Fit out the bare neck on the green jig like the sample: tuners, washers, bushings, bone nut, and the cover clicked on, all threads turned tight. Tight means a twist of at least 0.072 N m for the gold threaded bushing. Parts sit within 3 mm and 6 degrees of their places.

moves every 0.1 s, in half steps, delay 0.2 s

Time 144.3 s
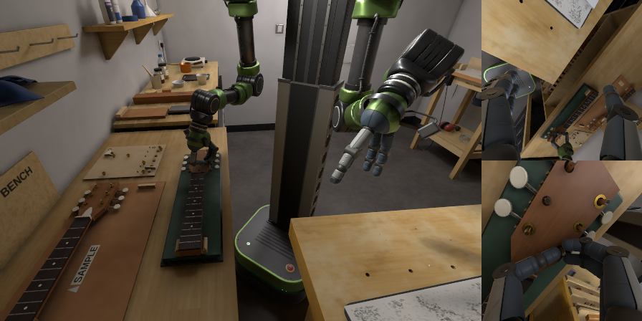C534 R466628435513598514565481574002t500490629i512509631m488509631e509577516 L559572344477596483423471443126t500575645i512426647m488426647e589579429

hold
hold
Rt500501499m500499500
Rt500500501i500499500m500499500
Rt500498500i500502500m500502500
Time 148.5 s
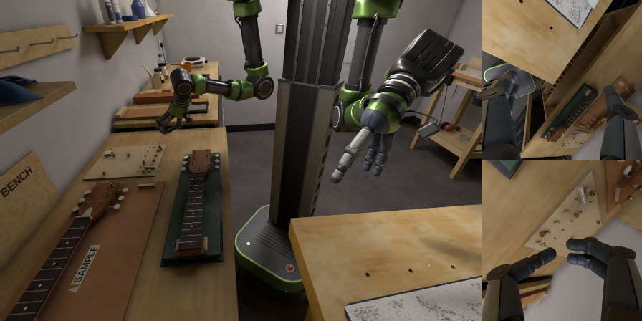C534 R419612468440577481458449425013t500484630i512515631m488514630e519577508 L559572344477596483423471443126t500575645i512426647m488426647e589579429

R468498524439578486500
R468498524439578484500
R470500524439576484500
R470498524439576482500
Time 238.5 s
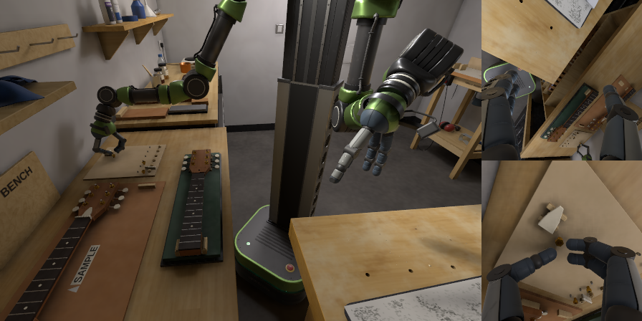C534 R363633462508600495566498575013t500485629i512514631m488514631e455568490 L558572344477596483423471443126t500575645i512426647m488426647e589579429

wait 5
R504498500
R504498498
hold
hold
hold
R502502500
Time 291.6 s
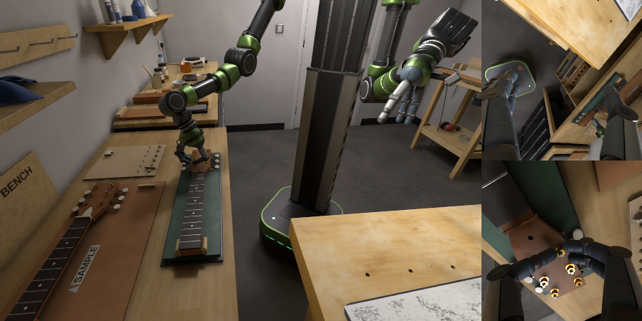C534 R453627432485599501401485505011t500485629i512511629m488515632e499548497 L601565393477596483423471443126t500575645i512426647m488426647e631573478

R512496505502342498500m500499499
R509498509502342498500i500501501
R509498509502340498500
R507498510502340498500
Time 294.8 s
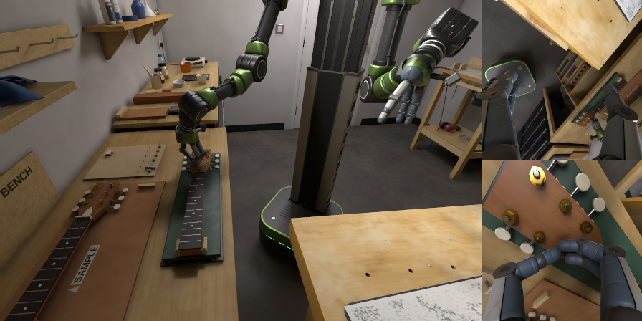C534 R455627435510599491575486435000t500491628i512504628m488511631e510555500 L601565393477596483423471443126t500575645i512426647m488426647e631573478

R502498502t500502500i500502501m500495497
Rt500501500
R502500500500524500500
R504500498500568500500
R504500496500608500500
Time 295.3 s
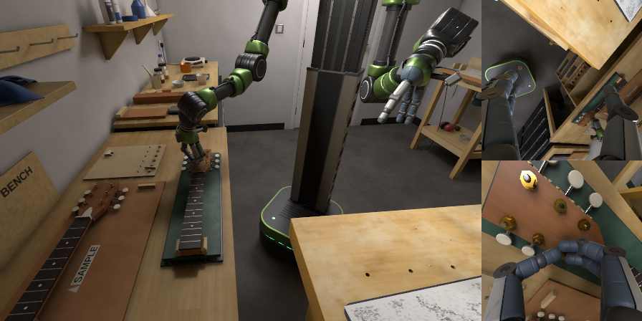C534 R455627435510599491573487433000t500491629i512505629m488511631e510555499 L601565393477596483423471443126t500575645i512426647m488426647e631573478

R504500494500632500500m500495497
R502500496500642500500t500503499i500499500m500494497
R500500496500646500500
R500500496500648498500t500504498i500498499m500493496
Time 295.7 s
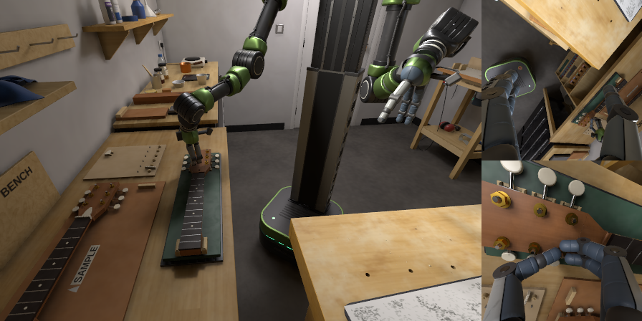C534 R455627434504599487536486408001t500491628i512506629m488511631e506551495 L601565393477596483423471443126t500575645i512426647m488426647e631573478

R498500496500648498500t500505498
R496500498500648498500
R496500498500648498500
R494500500500648498500m500492495
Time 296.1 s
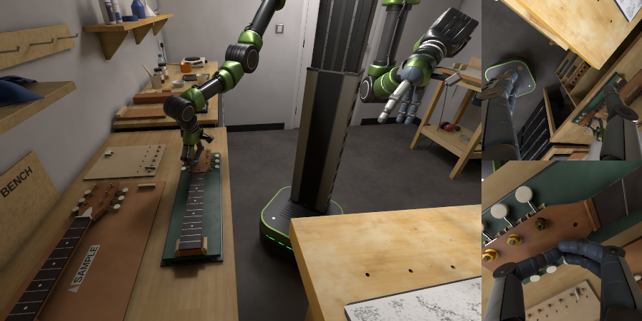C534 R455627433493599487459485410000t500491628i512504628m488511631e500544491 L601565393477596483423471443126t500575645i512426647m488426647e631573478

R494500502498648498500
R494500504498648500500
R494500504498648500500
R494500506498648500500
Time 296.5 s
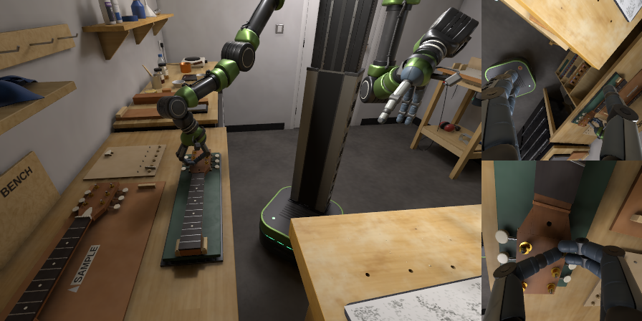C534 R454627432486599496407486467000t500491629i512504628m488511631e498544492 L601565393477596483423471443126t500575645i512426647m488426647e631573478

R494500508498648500500
R496500508496648500500
R495500510496648500500
R497500510496646500500
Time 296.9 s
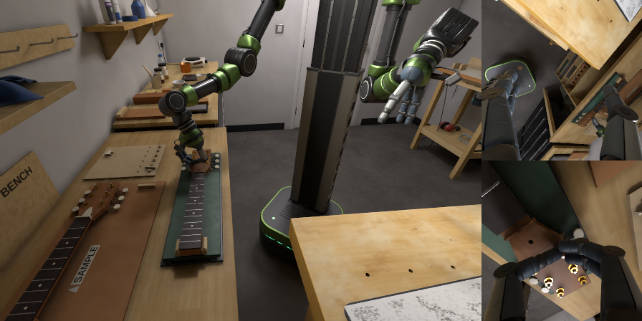C534 R452627432488599509417485553000t500491628i512504628m488511631e502552501 L601565393477596483423471443126t500575645i512426647m488426647e631573478

R497500510498644502500
R499500508498630502500
R501502508498610502500
R502502506498580502500t500502499m500495497
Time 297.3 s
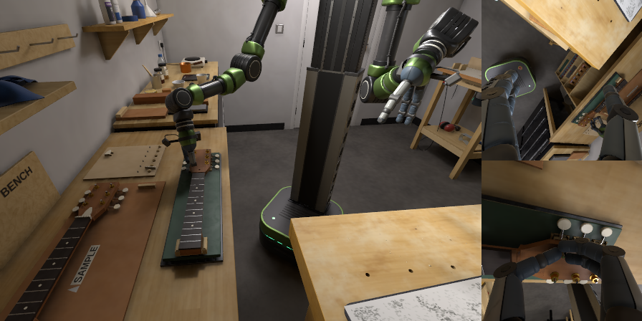C534 R452627434496599515470485594000t500491628i512504628m488511631e506557506 L601565393477596483423471443126t500575645i512426647m488426647e631573478

Rt500500499m500500501
R502500502500502502500t500498500i500502500m500502500
R502496500500458502500t500497500i500503500m500503500
R502496498500416502500t500496500i500505500m500505499
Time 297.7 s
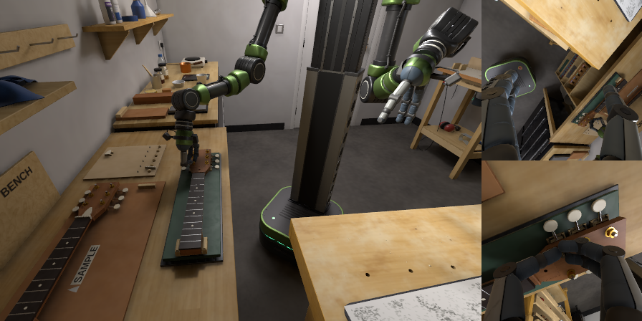C534 R452627434504599514520485597000t500491628i512504628m488511631e509560509 L601565393477596483423471443126t500575645i512426647m488426647e631573478

R502496496500380502500m500502500
R500496494498358500500t500498500
R502496492498348500500t500499501i500504501
R504496492498344498500t500499501
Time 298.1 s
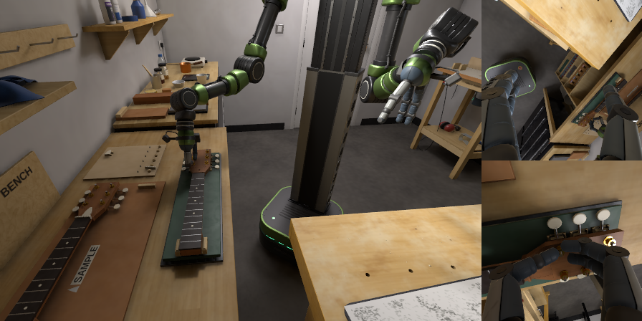C534 R452627434498599515486485598007t500487628i512508628m488515631e508559508 L601565393477596483423471443126t500575645i512426647m488426647e631573478

R508496495498342498500t500499501i500504502
R510496497500340498500
R510498499500340498500m500499499
R512498501500342498500t500499500
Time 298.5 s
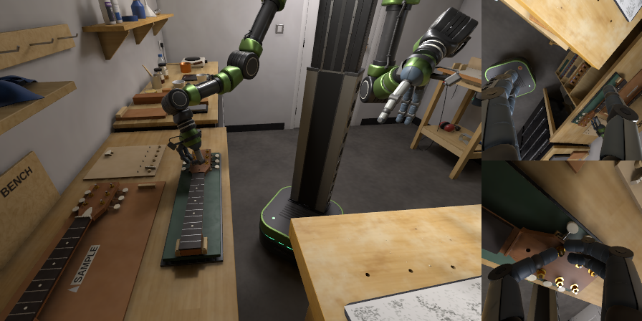C534 R452627433486599507413485546011t500486629i512512630m488515631e500551499 L601565393477596483423471443126t500575645i512426647m488426647e631573478

R512496503500342496500
R512496505502342496500
R510496507502342498500
R509498509502342498500
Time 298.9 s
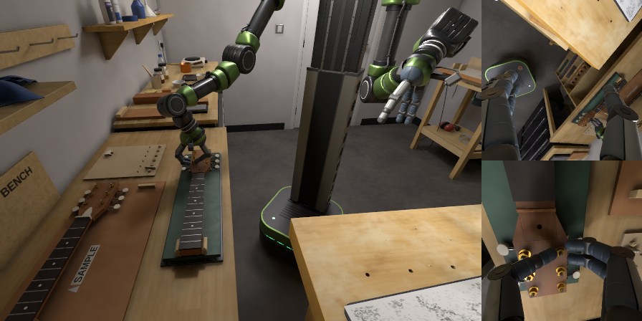C534 R453627432486599494408485463011t500485629i512513630m488514630e498544493 L601565393477596483423471443126t500575645i512426647m488426647e631573478

R509498511502342500500
R507498512502342500500
R505496512502342500500
R501498512502340500500
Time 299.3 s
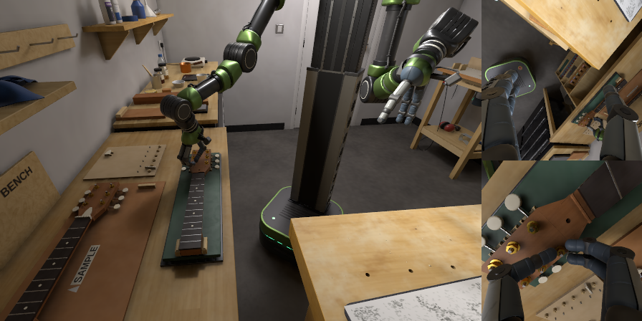C534 R454627433495599486469485406012t500485629i512513630m488514630e502546492 L601565393477596483423471443126t500575645i512426647m488426647e631573478

R499498512502340500500
R497498512502340502500
R495498510502342502500
R493498510502342502500
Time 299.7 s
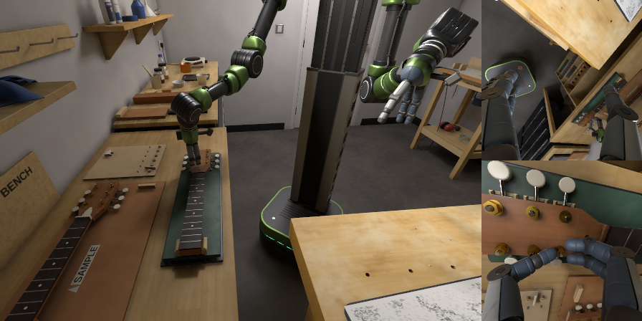C534 R455627434506599486542485410012t500485629i512513630m488514630e507552496 L601565393477596483423471443126t500575645i512426647m488426647e631573478

R492498507502342502500
R492498505500342502500
R492498503500344502500
R492500501498358502500
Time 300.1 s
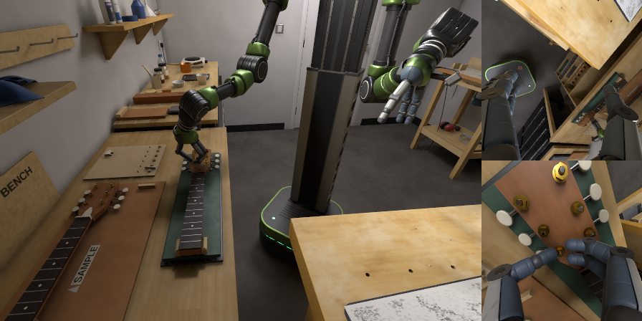C534 R454627435515599498598485484012t500485629i512513630m488514630e513559505 L601565393477596483423471443126t500575645i512426647m488426647e631573478

R492502501498382502500
R492502499498416502500t500505500i500496500m500495500
R496502500498452502500
R498500502t500505500i500495500m500495500
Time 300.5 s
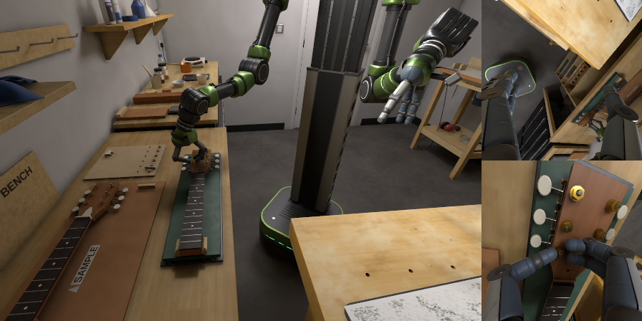C534 R453627435512599508582485555011t500485629i512513630m488514630e513561509 L601565393477596483423471443126t500575645i512426647m488426647e631573478

Rt500505500i500495500m500498500
R502498504500516500500t500499500i500495500m500500499
R504500504500546500500t500501499i500501500m500499499
R506500506500582500500t500503498i500500499m500496498
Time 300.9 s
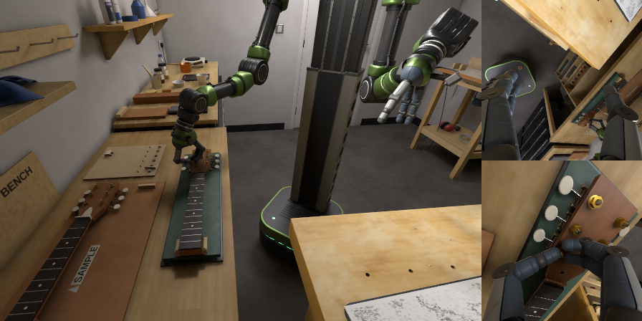C534 R452627435510599509573486567003t500490630i512508630m488511631e513562509 L601565393477596483423471443126t500575645i512426647m488426647e631573478

R508500504500612500500t500504498i500500499
R508500504500632500500
R508500502500642502500
R508500501502646502500t500504498i500499499m500496498
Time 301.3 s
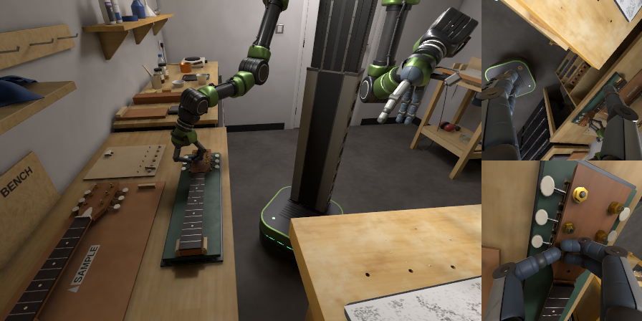C534 R453627435513599505592485537002t500490629i512507630m488510631e513561508 L601565393477596483423471443126t500575645i512426647m488426647e631573478

R508500499502648502500m500495498
R508500499502648502500t500505497i500498499m500495497
R506500496502648502500m500494497
R504500496502648500500
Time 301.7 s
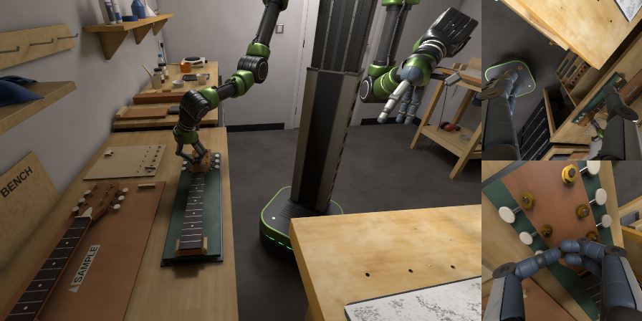C534 R454627435513599493587485453001t500490629i512506629m488510631e511556500 L601565393477596483423471443126t500575645i512426647m488426647e631573478

R504498494500648500500t500506497i500499499m500493496
R502498496500648500500
R500498496500646500500t500505498i500499500
R498498496502646498500
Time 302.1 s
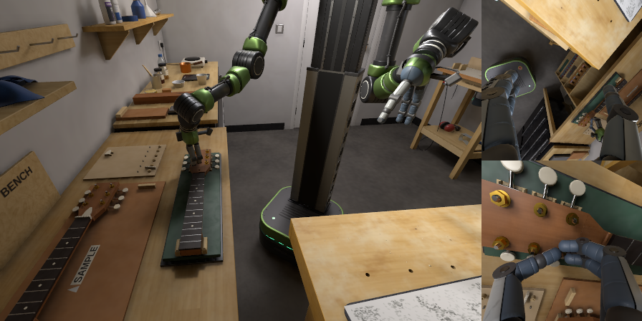C534 R455627434503599486526486405000t500491628i512505628m488511631e505549494 L601565393477596483423471443126t500575645i512426647m488426647e631573478

R498498496500646498500
R496498496500648498500
R496498498500648498500
R494498500498648498500
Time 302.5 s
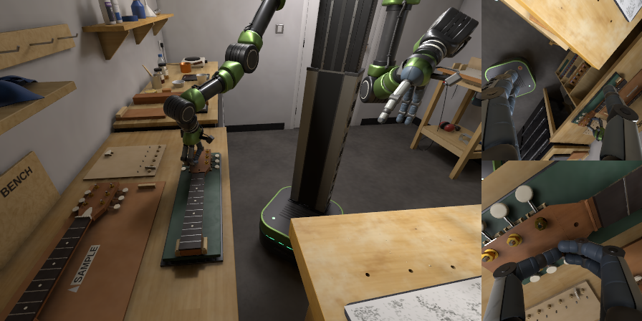C534 R455627432492599488450485414000t500491628i512504628m488511631e499543490 L601565393477596483423471443126t500575645i512426647m488426647e631573478

R494498500498648498500
R494498502498648500500m500491495
R494498504498648500500
R494500504498648500500
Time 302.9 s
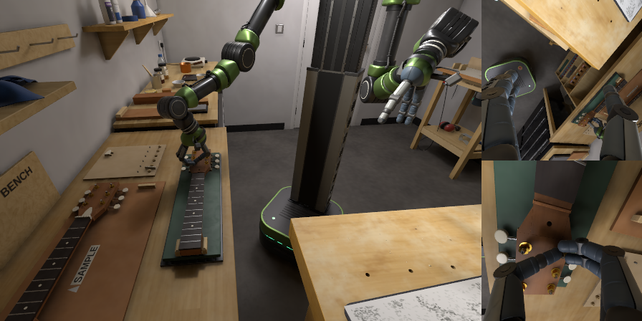C534 R454627432486599496407485467000t500491628i512504628m488511631e498544493 L601565393477596483423471443126t500575645i512426647m488426647e631573478

R494500506496648500500
R496500506496626500500
R498500506496582500500
R500500504496542500500
